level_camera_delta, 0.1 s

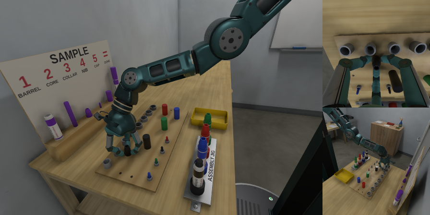R -143 384 389, 0 100 0, 79 0 61, 28, tips 0 -22 152, 19 11 152, -19 11 152. Base. Camera 406, -3 50 87, 100 6 0

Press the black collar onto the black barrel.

R500500500500500500492t500504500i496498500m502499500 B500500500
